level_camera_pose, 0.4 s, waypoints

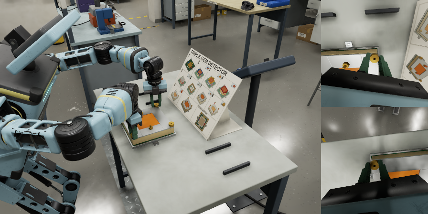R -151 684 851, 0 100 0, -50 0 87, 23. L -57 683 1085, 0 100 0, 99 0 12, 25. Base. Camera 749, -3 54 84, 100 5 0
R462671463500600500450500587023 L486671521500600500599500512025 B500500500

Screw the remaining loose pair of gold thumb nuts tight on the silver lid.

R462671463500600500536500593000 L486671521500600500572500430000
